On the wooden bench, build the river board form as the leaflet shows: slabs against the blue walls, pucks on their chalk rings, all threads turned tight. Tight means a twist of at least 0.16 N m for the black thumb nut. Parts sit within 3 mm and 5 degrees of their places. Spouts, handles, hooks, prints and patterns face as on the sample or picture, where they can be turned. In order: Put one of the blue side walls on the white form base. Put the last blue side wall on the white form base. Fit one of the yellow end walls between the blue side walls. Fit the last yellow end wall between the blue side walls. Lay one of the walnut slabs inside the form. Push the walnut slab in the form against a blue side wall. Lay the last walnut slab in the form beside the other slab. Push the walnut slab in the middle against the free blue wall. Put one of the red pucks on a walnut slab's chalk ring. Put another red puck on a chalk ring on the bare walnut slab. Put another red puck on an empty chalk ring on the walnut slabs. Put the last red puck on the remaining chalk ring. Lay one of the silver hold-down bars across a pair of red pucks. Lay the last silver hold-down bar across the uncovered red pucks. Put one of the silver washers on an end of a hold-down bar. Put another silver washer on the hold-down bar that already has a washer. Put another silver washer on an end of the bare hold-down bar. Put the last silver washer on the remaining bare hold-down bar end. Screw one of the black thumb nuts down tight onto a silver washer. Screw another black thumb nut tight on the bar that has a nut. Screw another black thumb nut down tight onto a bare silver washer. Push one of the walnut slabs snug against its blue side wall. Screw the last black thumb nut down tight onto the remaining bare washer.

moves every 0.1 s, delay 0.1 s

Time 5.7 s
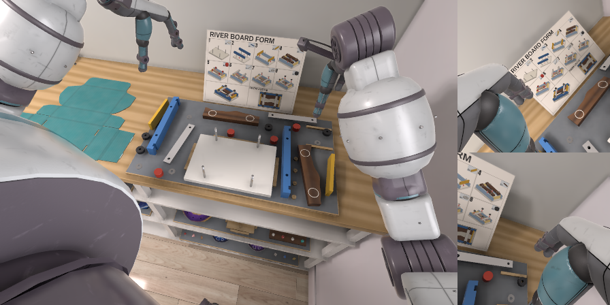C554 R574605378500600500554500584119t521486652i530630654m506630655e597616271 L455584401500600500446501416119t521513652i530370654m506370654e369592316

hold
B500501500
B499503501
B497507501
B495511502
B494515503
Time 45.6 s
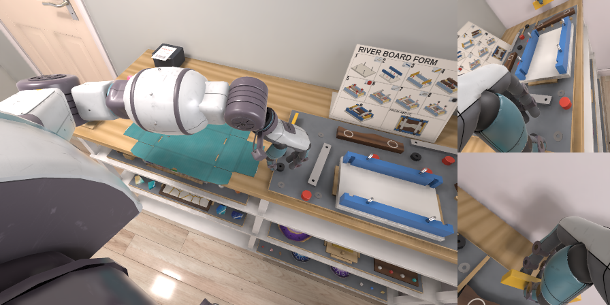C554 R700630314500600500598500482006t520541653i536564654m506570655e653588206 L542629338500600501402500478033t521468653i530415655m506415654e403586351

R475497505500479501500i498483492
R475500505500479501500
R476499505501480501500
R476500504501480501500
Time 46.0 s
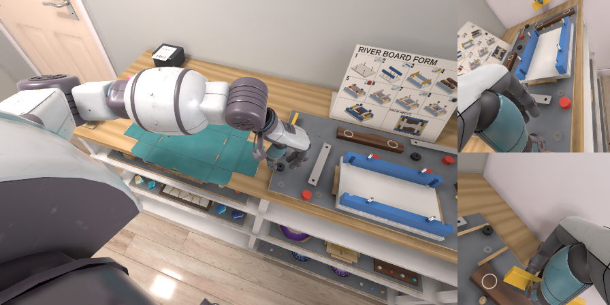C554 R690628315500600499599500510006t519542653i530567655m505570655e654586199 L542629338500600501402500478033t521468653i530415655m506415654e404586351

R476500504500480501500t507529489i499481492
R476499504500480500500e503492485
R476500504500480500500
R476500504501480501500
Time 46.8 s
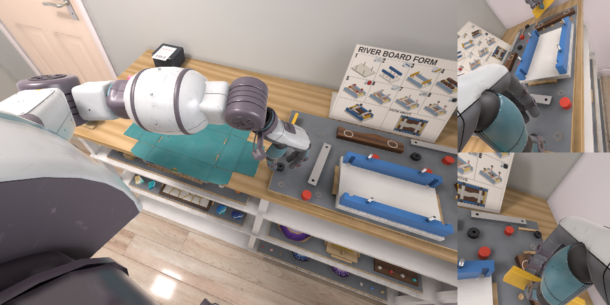C554 R670628319501600499579500562006t520542653i532567655m505570655e655582188 L542629338500600501402500478033t521468653i530415655m506415654e403586351

R476499505501480501500t508529489
R476499504500480501500
R475500504500480501500
R476500504500480500500
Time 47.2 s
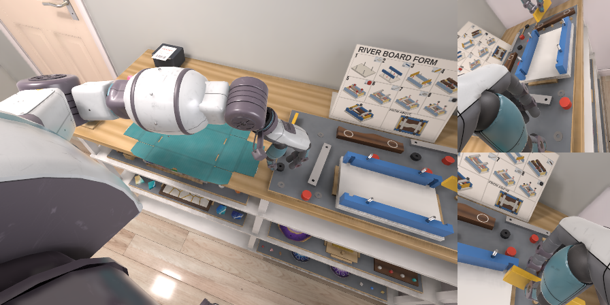C554 R660628320500600499558501581006t520542653i532567655m505569655e656581185 L542629338500600501402500478033t521468653i530415655m506415654e403586351

R476500505501480500500e502494498
R476499505500480501500
R476499504500480501500
R476500504500480501500
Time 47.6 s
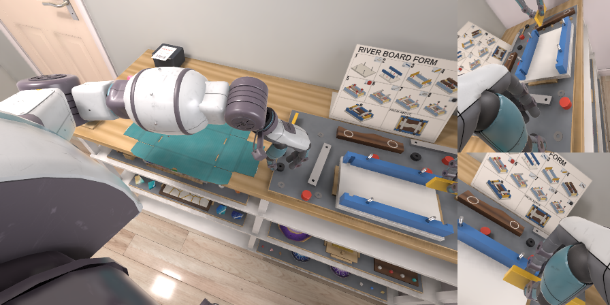C554 R650628322501600499533501594006t520542653i532567655m505569655e656579184 L542629338500600501402500478033t521468653i530415655m506415654e403586351

R476501504500480501500
R476500505500480501500
R476499505500480501500
R475499505500480501500
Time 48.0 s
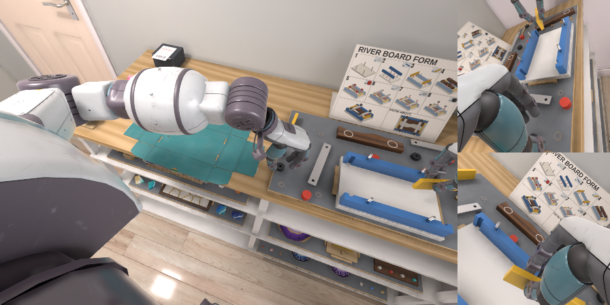C554 R640628324501600499505501600006t520542653i532567655m505569655e657579186 L542629338500600501402500478033t521468653i530415655m506415654e403586351

R475500505500480500500
R475500505500480500500
R476500504500480501500
R476499504500480501500
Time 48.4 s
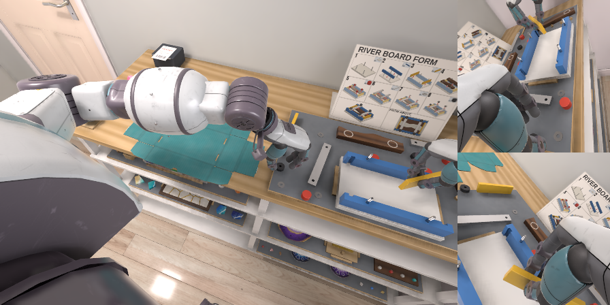C554 R630628326501600499477501597006t520542653i532567655m505569655e656580190 L542629338500600501402500478033t521468653i530415655m506415654e404586351

R476500505500480501500t509529489i497480491
R476500505500480500500
R476500504500480500500
R475499505500480500500
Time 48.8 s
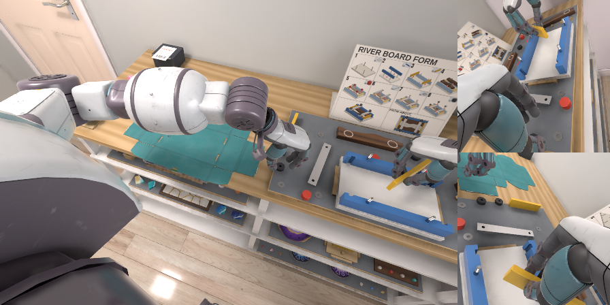C554 R621628327500600500451500587006t521542653i532567655m505569655e656582196 L542629338500600501402500478033t521468653i530415655m506415654e404586351

R475500505499480500500
R475500505499480500500e498503525
R475500504500480501500e497503524
R476499504500480501500
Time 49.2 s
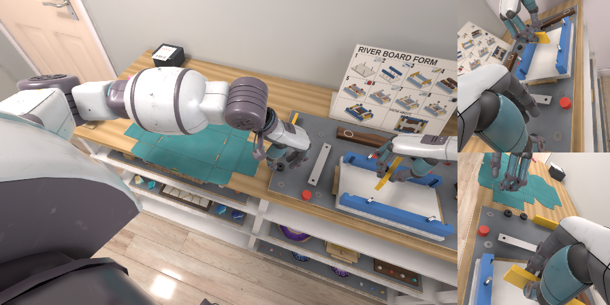C554 R610628329501600500429501570006t521542653i532567655m505568655e655585205 L542629338500600501402500478033t521468653i530415655m506415654e404586351

R476500504500480500500
R478501504499482500500
R481504504499484500500
R485512504500488500500
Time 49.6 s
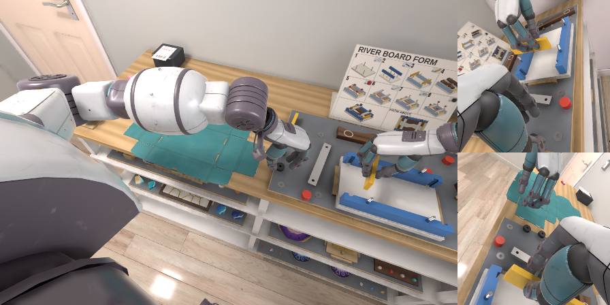C554 R601628330500600500412500548006t521542653i532567655m505568655e653587215 L542629338500600501402500478033t521468653i530415655m506415654e404586351

R489521502500491500500
R494522500
R498517500500498500500
R500509500
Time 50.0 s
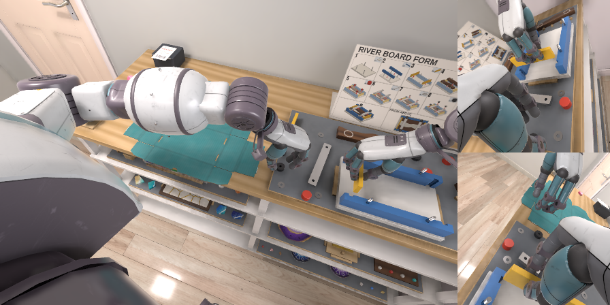C554 R596635331500600499407500536006t521542653i532567655m505568655e650590219 L542629338500600501402500478033t521468653i530415655m506415654e404586351

hold
hold
hold
R500501500500501502500
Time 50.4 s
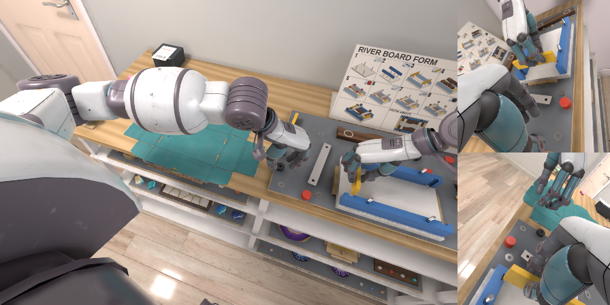C554 R596637331500600500406500535006t521542653i532567655m505568655e650591219 L542629338500600501402500478033t521468653i530415655m506415654e404586351

R501503501501501505500
R501505501502501505500
R501505501
R500505500
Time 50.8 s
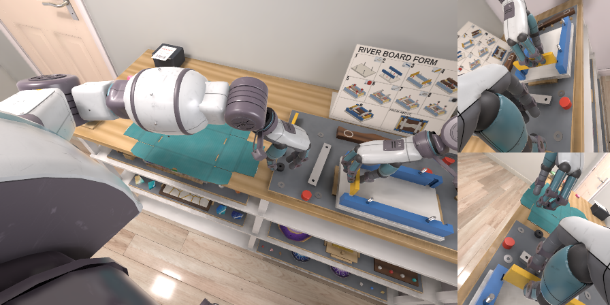C554 R596639332495600501407495536006t521542653i532567655m505568655e649593218 L542629338500600501402500478033t521468653i530415655m506415654e403586351

R500506500
R499507499
R500506500
R500506500
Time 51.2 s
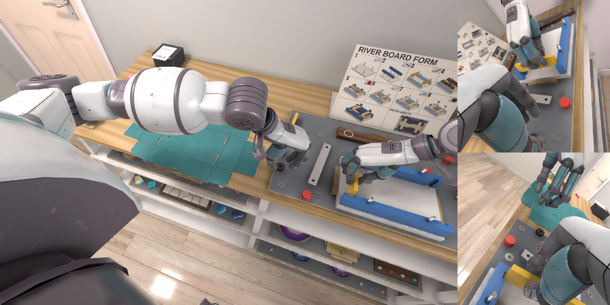C554 R596641332495600501407495536006t521542653i532567655m505568655e649594218 L542629338500600501402500478033t521468653i530415655m506415654e404586351

R500505500
R500506500
R500506500
R500506500
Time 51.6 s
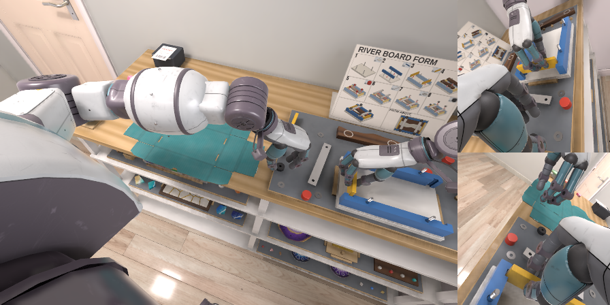C554 R596644332495600501407495536006t521542653i532567655m505568654e648595217 L542629338500600501402500478033t521468653i530415655m506415654e403586351

R500506500e500499501
R500506500t509530488i497479490m501490495
R500506500
R500506500i499480491
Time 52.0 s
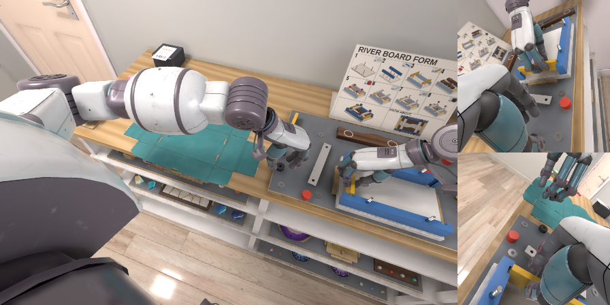C554 R596646332495600501407495536006t521542653i527567655m506568654e648595217 L542629338500600501402500478033t521468653i530415655m506415654e404586351

R500506500i503483493
R500506500
R500505500
R500503500i501481492
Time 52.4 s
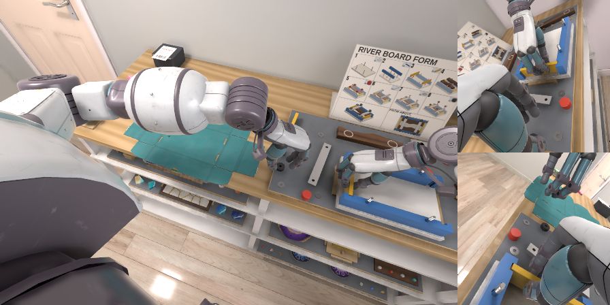C554 R596649332495600501407495536006t522542653i528568655m506568654e647596217 L542629338500600501402500478033t521468653i530415655m506415654e404586351

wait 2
R500500500t505518494i500488495m501494497
R500499500t501503499i499498499m500499499
Rt500499500i499500500m500501500
R500497500i499501500
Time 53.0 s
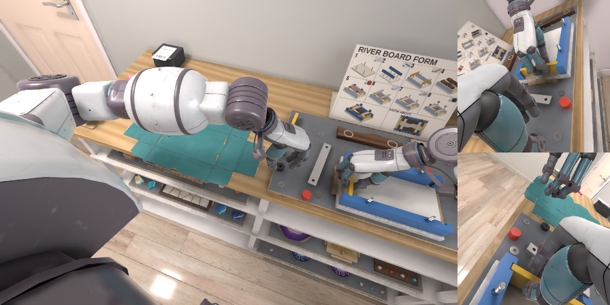C554 R596649332495600501407495536008t522541653i529568655m506569654e647596217 L542629338500600501402500478033t521468653i530415655m506415654e403586351

R500493500m500501500
R500487500t500500499i500501500m500501500
R500482500t500497500i500504500m500504500
R499480500t500493500i501512500m500509500
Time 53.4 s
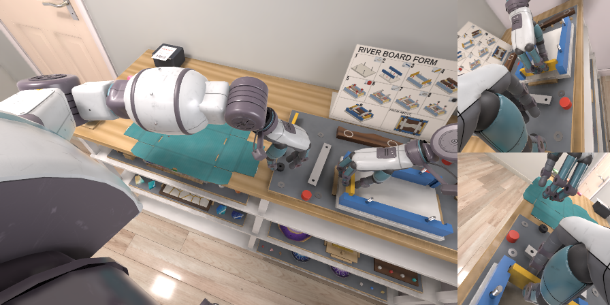C554 R596645332495600502407495536011t522539653i528570655m506571655e648595217 L542629338500600501402500478033t521468653i530415655m506415654e403586351

R498485502t500490500i501513499m500511500
R496492507i501511500m500511500
R490497517t500496500
R483499528500501499500t500500501
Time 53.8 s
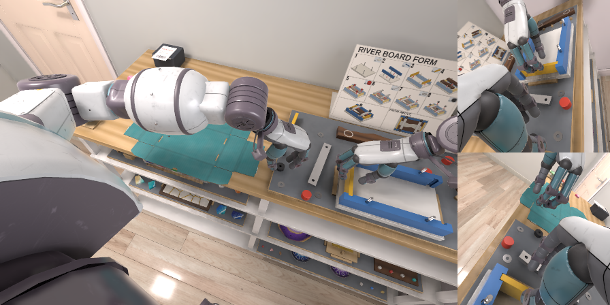C554 R595640334495600502407495536033t522530653i529584655m506583655e649594219 L542629338500600501402500478033t521468653i530415655m506415654e404586351

R476500538e488502539
R472500543500502499500
R470500546499502499500t500501500
R470500546500502498500
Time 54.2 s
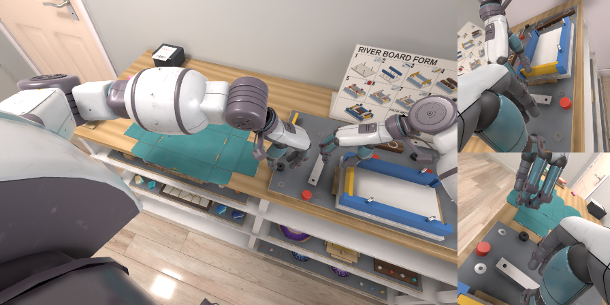C554 R586640349496600501408496538034t522530654i529585655m506585655e644595233 L542629338500600501402500478033t521468653i530415655m506415654e404586351

R470500546500502498500
R471499546
R471500546500502499500
R471500545501502498500e475494543
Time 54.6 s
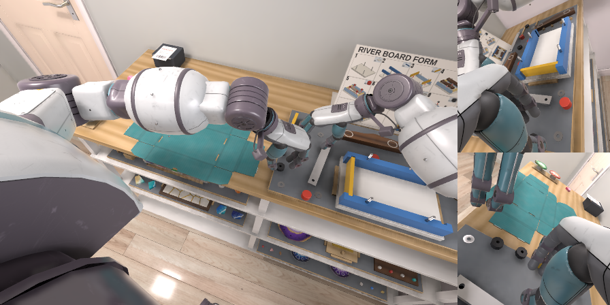C554 R574640367498600500408498540034t522531654i529585655m506585655e634596253 L542629338500600501402500478033t521468653i530415655m506415654e404586351

R473502541e476493539
R476504537501501499500
R481508529
R486510522501501499500
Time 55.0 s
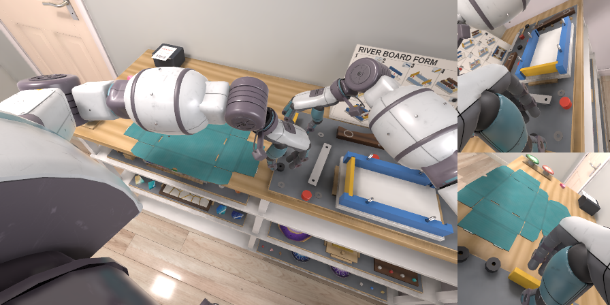C554 R563641383499600499409500542034t522531654i529585655m506585655e623593269 L542629338500600501402500478033t521468653i530415655m506415654e404586351

R493511513501501499500
R497511506
R500508501
hold
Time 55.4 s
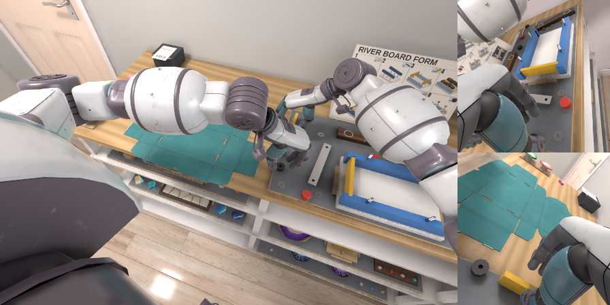C554 R560646388500600500410500543034t522531654i529585655m506585655e617594275 L542629338500600501402500478033t521468653i530415655m506415654e404586351

hold
R500508500t500503500i500497500m500498500
R500517500t500506500i500493500m500495500
R500521500t500506500m500495500
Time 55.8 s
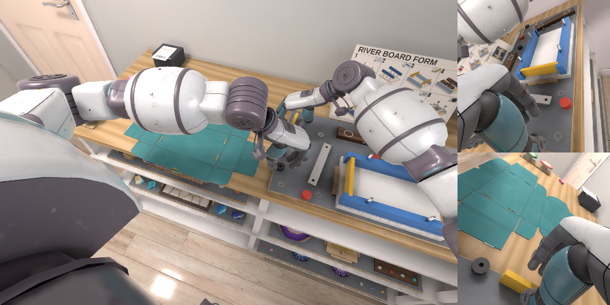C554 R560648388500600500410500543031t522532654i529583655m506584655e617595274 L542629338500600501402500478033t521468653i530415655m506415654e404586351

R500516501t500506500i500493500m500495500
R500509500t500505500i500493500m500495500
R500504500t500505500i500493500m500495500
Rt500505500i500493500m500494500
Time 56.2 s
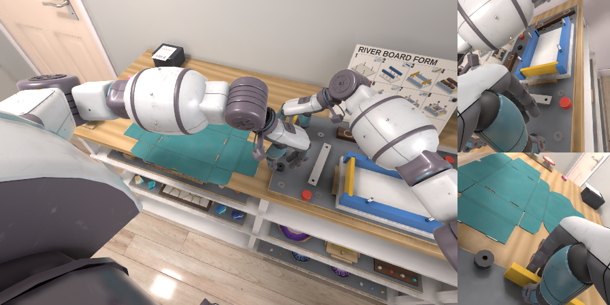C554 R560654388500600500410500543016t522539654i529574655m506577655e615597274 L542629338500600501402500478033t521468653i530415655m506415654e403586351

R500500500t499506500i500493500m500494500
Rt499501499i500498499m500494499
Rm500494500
Rt500504499i500495499m500499500
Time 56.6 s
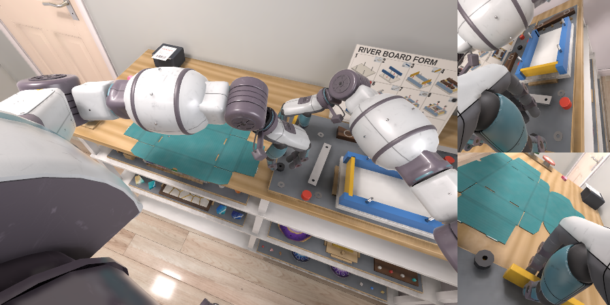C554 R560654388500600500410500543009t521541654i529570655m506571655e615598274 L542629338500600501402500478033t521468653i530415655m506415654e404586351

Rt501516496i500488497m500498498
Rt503527492i500482494m500495497
Rt504533487i499478490m501491495
hold
